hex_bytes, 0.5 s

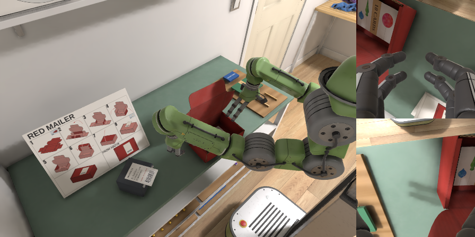R 324 798 796, -1 100 -1, -81 -1 -59, 126, tips 18 -101 127, 18 102 129, -18 101 129, -18 -101 129. L 13 770 569, 20 93 30, -48 36 -80, 29, tips 18 22 147, 18 -23 147, -18 -22 146, -18 23 147. Base. Camera 1703, 0 73 68, 100 0 0

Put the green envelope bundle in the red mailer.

6552E983E8077F47C4000800800800800800800800800800800800800800800800800800800C52800800800800800800800800800800800800800800800
